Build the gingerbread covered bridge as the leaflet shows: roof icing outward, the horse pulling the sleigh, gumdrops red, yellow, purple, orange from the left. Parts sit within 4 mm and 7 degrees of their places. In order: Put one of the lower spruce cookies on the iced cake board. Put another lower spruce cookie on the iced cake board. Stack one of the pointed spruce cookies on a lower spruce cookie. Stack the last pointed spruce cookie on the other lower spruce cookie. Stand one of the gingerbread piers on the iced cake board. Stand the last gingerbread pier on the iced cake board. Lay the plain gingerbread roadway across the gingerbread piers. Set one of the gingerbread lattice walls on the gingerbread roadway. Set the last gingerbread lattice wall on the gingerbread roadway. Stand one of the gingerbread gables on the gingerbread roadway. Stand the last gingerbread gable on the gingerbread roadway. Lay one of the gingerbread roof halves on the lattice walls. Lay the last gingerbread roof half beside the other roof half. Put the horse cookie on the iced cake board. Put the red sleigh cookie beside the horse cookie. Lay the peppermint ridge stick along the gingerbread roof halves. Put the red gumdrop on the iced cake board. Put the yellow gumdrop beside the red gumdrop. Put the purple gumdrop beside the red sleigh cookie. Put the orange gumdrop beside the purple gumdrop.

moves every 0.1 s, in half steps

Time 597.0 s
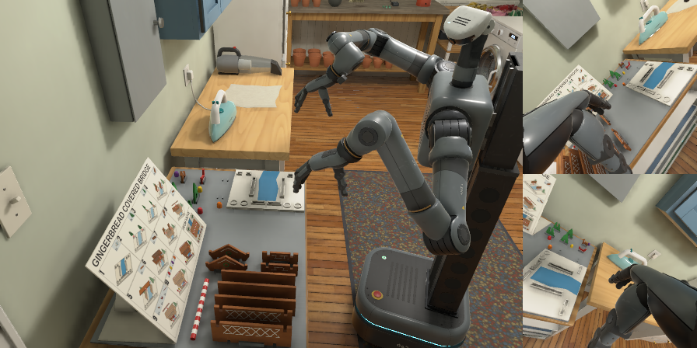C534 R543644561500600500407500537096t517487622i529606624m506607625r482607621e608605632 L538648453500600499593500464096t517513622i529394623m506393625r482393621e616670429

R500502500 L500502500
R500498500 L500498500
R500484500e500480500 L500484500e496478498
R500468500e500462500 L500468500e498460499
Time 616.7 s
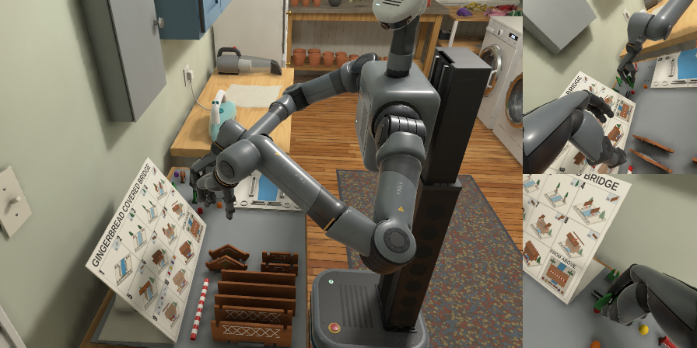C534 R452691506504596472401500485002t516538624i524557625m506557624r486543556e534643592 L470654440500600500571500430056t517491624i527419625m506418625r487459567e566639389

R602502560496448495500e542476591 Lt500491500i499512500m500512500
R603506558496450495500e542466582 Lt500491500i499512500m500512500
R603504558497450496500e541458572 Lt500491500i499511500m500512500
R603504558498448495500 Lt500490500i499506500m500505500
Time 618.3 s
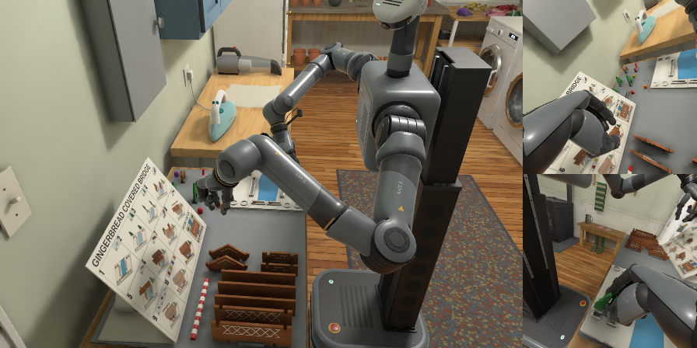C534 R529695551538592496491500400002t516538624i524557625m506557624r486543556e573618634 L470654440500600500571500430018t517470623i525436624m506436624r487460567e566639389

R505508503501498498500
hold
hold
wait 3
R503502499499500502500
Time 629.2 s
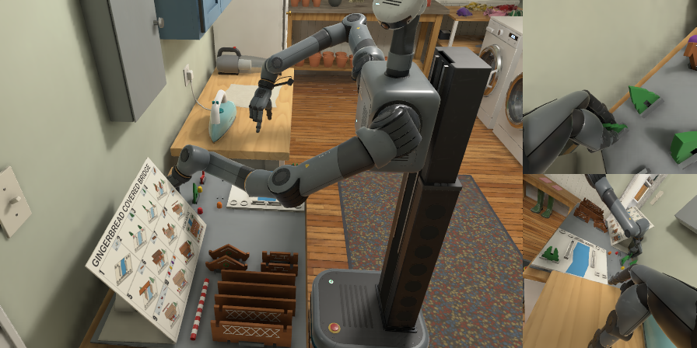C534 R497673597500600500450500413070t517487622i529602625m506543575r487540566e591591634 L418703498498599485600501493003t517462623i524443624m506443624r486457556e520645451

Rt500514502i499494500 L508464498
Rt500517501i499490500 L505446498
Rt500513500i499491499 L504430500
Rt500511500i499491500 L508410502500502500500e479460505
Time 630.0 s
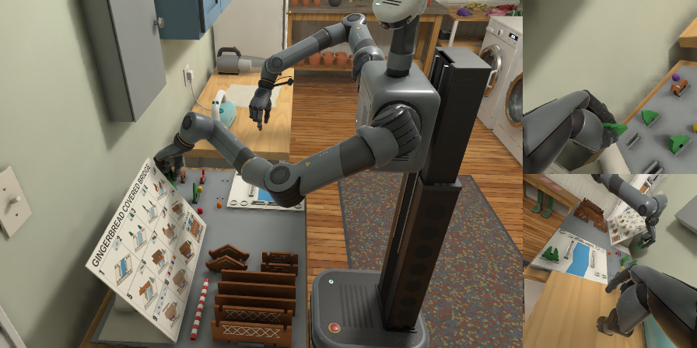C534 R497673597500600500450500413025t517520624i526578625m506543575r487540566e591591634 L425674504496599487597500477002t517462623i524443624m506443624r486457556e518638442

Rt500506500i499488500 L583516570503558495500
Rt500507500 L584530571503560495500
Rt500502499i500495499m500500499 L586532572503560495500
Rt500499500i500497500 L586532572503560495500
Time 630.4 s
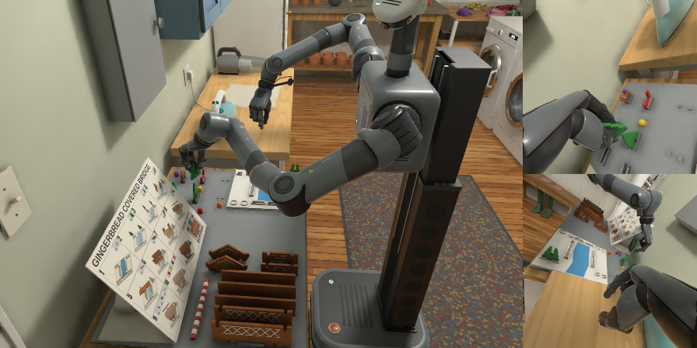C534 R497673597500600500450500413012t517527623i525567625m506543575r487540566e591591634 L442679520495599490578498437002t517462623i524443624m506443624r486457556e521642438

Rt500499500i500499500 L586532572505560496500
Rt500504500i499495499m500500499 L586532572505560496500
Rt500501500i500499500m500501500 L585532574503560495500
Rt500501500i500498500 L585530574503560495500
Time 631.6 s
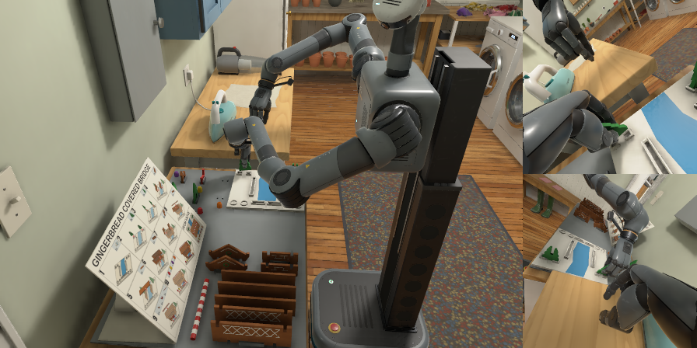C534 R497673597500600500450500413009t517528623i525564625m506544575r487540567e591591634 L479695555498600500493500400002t517462623i524443624m506443624r486457556e521647452

hold
hold
L501502498498502499500
L499504497498506499500
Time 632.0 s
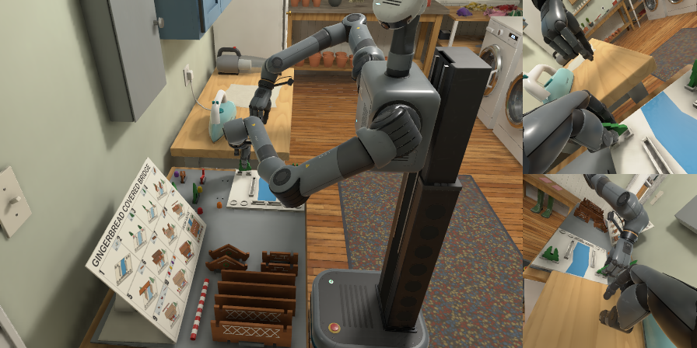C534 R497673597500600500450500413009t517528623i525564625m506544575r487540567e591591634 L479696554498600499492499400002t517462623i524443624m506443624r486457556e521646453

L499504497496506500500
L499506497496506500500
L501508498
L501508498
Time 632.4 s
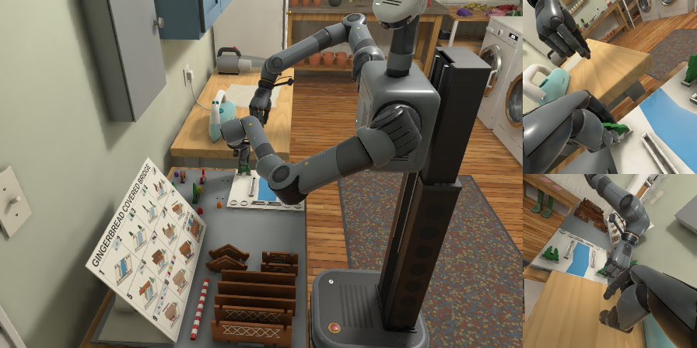C534 R497673597500600500450500413009t517528623i525564625m506544575r487540567e591591634 L478697554498600497488497401002t517462623i524443624m506443624r486457556e520645454

L499508497
L499508497t500490497
L501510498500500504500
L505510498501500510500e497498505
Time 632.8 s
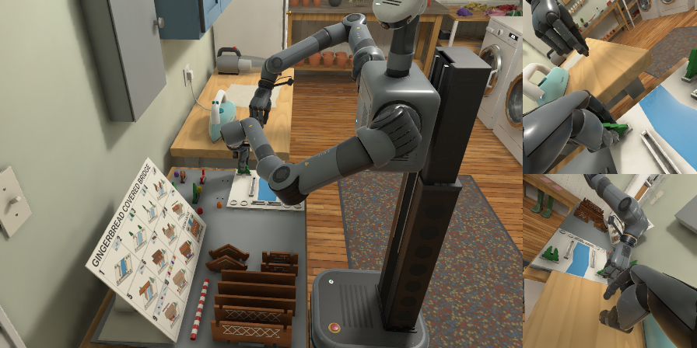C534 R497673597500600500450500413009t517528623i525564625m506544575r487540567e591591634 L477699554496600497488497401002t517462623i524443624m506443624r486457556e521646455

L510510499501500514500
L511510497502500517500
L511508497501500512500
L505504498499500506500
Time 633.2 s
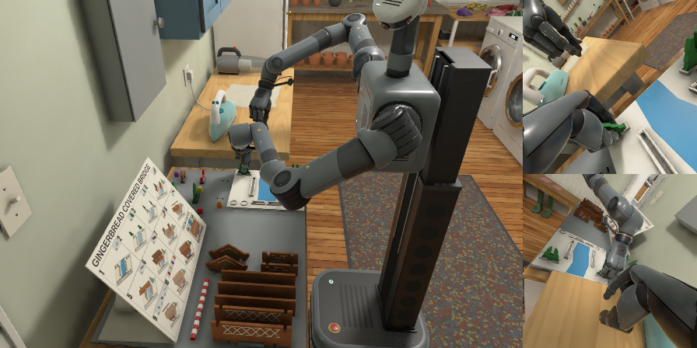C534 R497673596500600500450500413009t517528623i525564625m506544575r487540567e591591634 L478700554486599498489496401002t517462623i524443624m506443624r486457556e521647451

hold
hold
Lt501491497m500504498
Lt501495498i500503499m500502499
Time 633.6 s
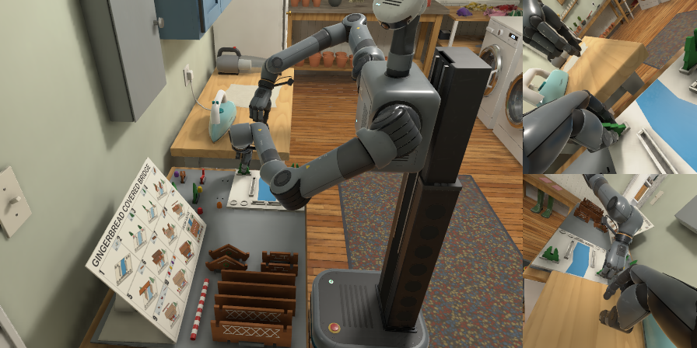C534 R497673597500600500450500413009t517528623i525564625m506544575r487540567e591591634 L478700554486599498489496401003t517462623i524443624m506443624r486457556e521647451

Lt500501500i500499500m500499500
hold
Lt500502500i500498500m500498500
Lt500502500i500498500m500498500
Lt500503500i500497500m500497500
Lt500506500i500496500m500496500r500501504
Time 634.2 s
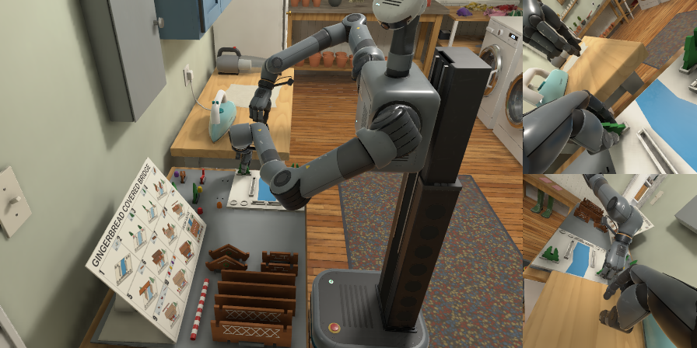C534 R497673597500600500450500413009t517528623i525564625m506544575r487540567e591591634 L478701554486599498489496401009t516465623i525439625m506440624r486457556e521647451

Lm500496500r500502506
Lr500503507
Li500499500r500501506
L505488498r500500504
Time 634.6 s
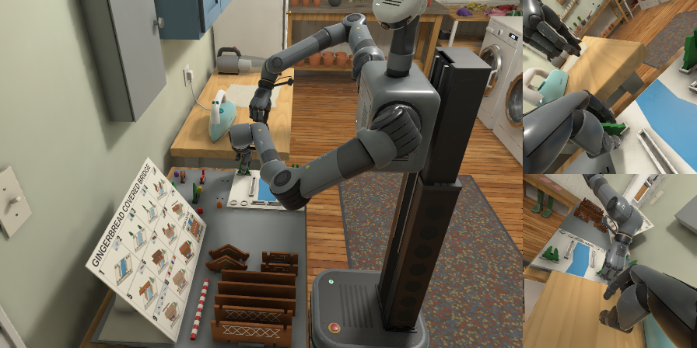C534 R497673597500600500450500413009t517528623i525564625m506544575r487540567e591591634 L478701554486599498489496401017t516470623i525436625m506436624r487460564e521647451

L504472500
L503458499r500500501
L503452499r500500501
L503448499
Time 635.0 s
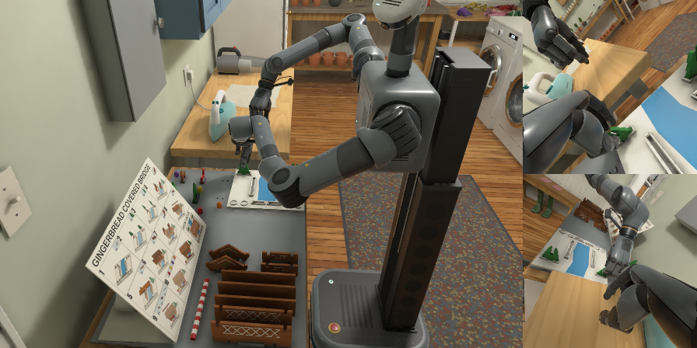C534 R497673597500600500450500413009t517528623i525564625m506544575r487540567e591591634 L478692554486599498489496401018t516470623i525436625m506436624r487460566e520645450

L503444499
L503452499
L503466499
L503480499
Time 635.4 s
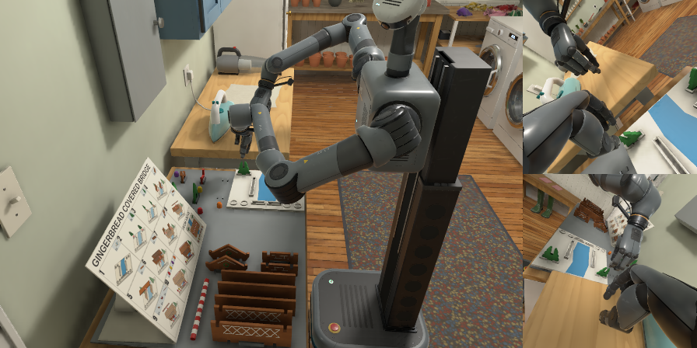C534 R497673597500600500450500413009t517528623i525564625m506544575r487540567e591591634 L478682554486599498489496401018t516470623i525436625m506436624r487460567e518641450

hold
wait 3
Li500499500
Lt500506501i501493502m500504497
Lt500519502i502479503m500515485
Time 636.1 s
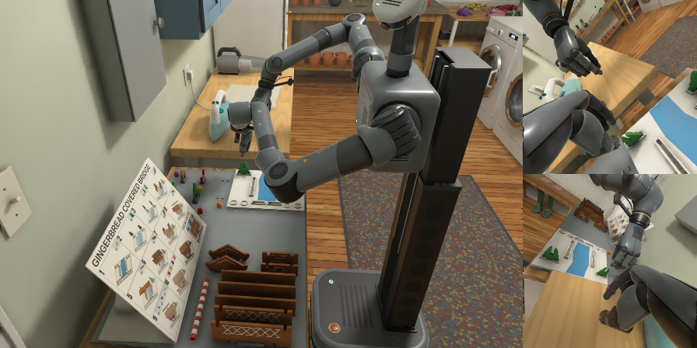C534 R497673597500600500450500413009t517528623i525564625m506544575r487540567e591591634 L478681554486599498489496401019t516471624i525434625m506437623r487460567e518640450

Lt500532501i503470501m500521466
L504500497t501533498i503469497m500513460
Lt501525496i502479496m500505471
hold
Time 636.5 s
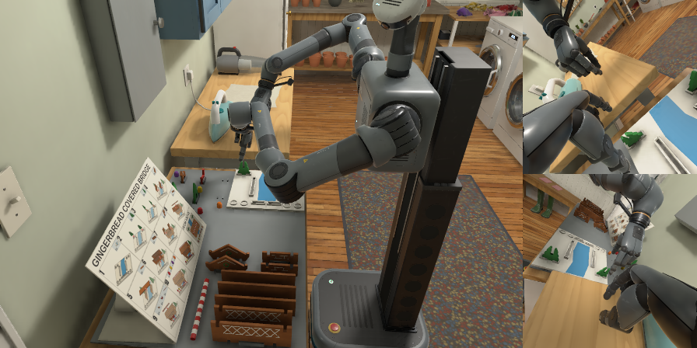C534 R497673597500600500450500413009t517528623i525564625m506544575r487540567e591591634 L478681554486599498489496401063t517507623i529398625m506457581r487460567e518640450

Lm500500495
Lm500499497
hold
hold
L492502489502484501500t499497501i499508501
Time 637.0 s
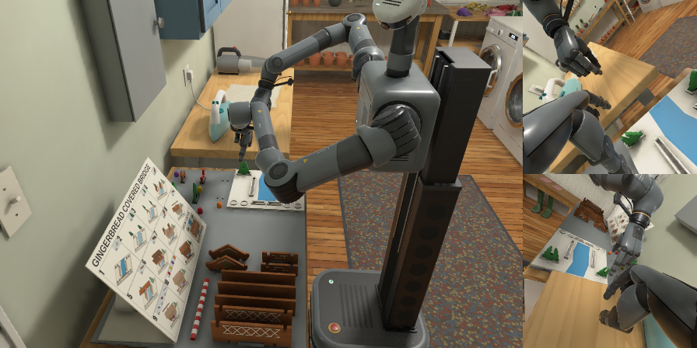C534 R497673597500600500450500413009t517528623i525564625m506544575r487540567e591591634 L478681554486599498489496401071t517513622i529395624m506456575r487460567e518640450

L479502480502466501500t500491502i499513502
L471504470502452501500t500489502i499515501
L466504466503444504500t500490501i499512500
L463506464503440504500t500489500i499510500
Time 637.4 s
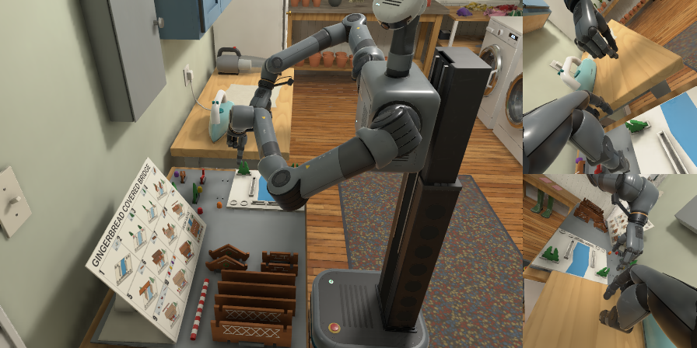C534 R497673597500600500450500413009t517528623i525564625m506544575r487540567e591591634 L472681548486599495522498403052t517502624i527412625m506456575r487460567e520644445

L462506466503440504500t500490500i499511500
L462508466503440504500t500490500i499512500
L462508466501440503500t500490500i499511500
L460506465501440503500t500491500i499513500
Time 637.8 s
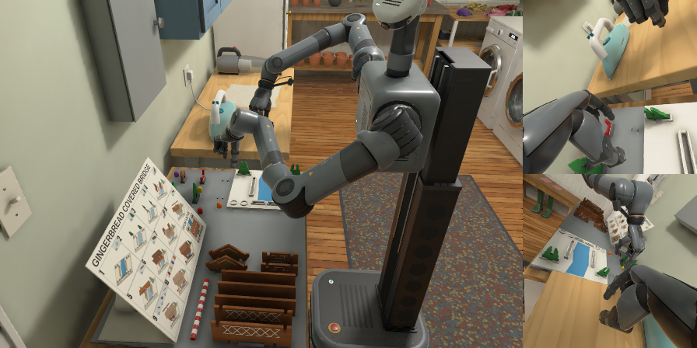C534 R497673597500600500450500413009t517528623i525564625m506544575r487540567e591591634 L463682540488599490564500423032t517490624i526426625m506456575r487460567e523648444

L460506465503440504500t500492500i500506500e500504521
L463506464502440505500t500492500i500507500
L463506464500440504500t500490500
L460508465501440503500t500489500
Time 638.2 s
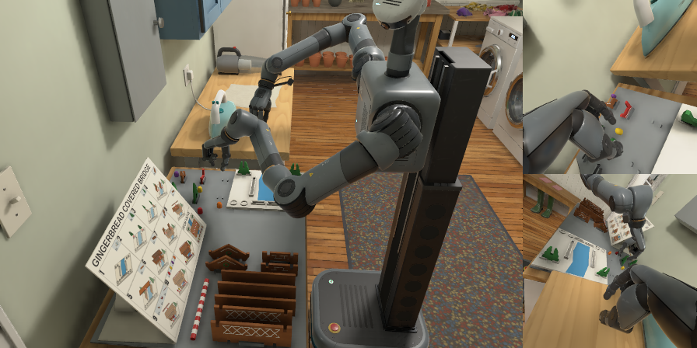C534 R497673596500600500450500413009t517528623i525564625m506544575r487540567e591591634 L454683532490599487591504459017t517479624i525435625m506456575r487460567e524651447

L460506465501440503500t500496499i500505499m500500499
L460506465501440503500t500498500i500500499
L461506463501440503500t500498500i500499500
L461506463501440503500e487478554
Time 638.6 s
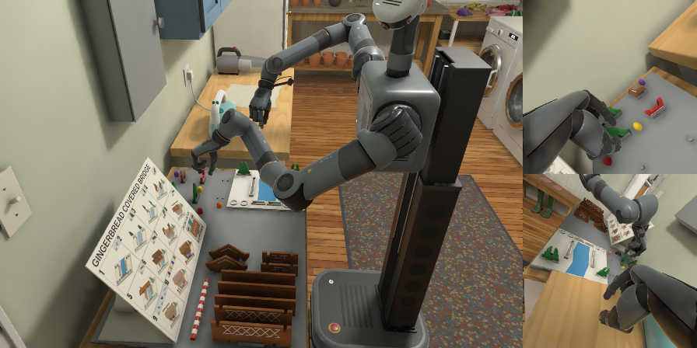C534 R497673597500600500450500413009t517528623i525564625m506544575r487540567e591591634 L445685524495599485600506504011t517474624i525437625m506456575r487460567e524651456

L464504467501444503500e486472556
L471504470501452503500e489472553
L480504478501464503500
L492502486499482502500
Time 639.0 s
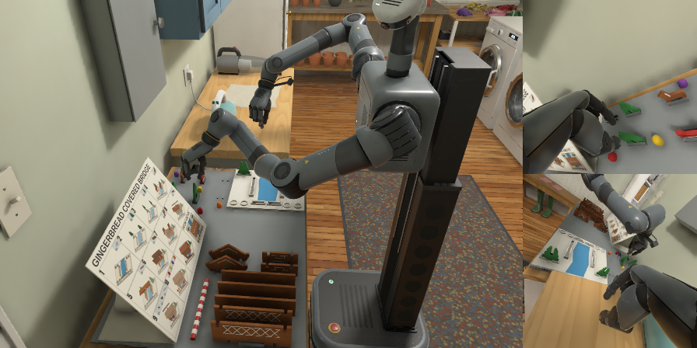C534 R497673597500600500450500413009t517528623i525564625m506544575r487540567e591591634 L437686517499599486591507540009t517472624i525436625m506456575r487460567e522647464

hold
hold
L504500500
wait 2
L506512501502500501500
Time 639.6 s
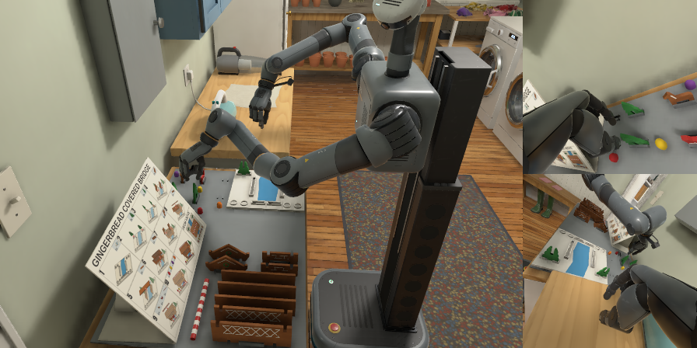C534 R497673597500600500450500413009t517528623i525564625m506544575r487540567e591591634 L437686517499599485591507542009t517472624i525436625m506456575r487460567e522647464

L509524500
L507530499
L505528498t500496500i500504500
L505520498t499494500i499506500
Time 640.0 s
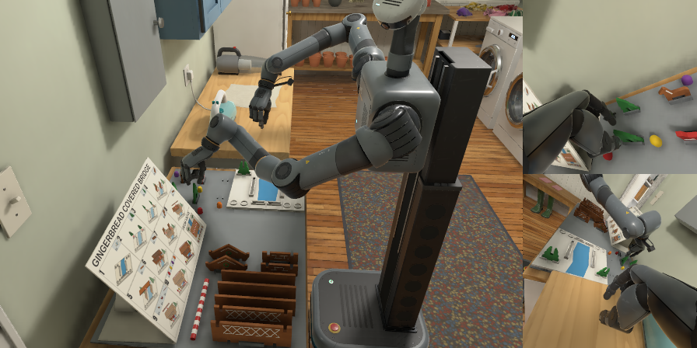C534 R497673597500600500450500413009t517528623i525564625m506544575r487540567e591591634 L437691517499599486590507542008t517471624i525436625m506456575r487460567e523649465

L505510498i499506500
Lt500494500i500506500
L504500497t500495500i499506500
Lt500494500i499507500
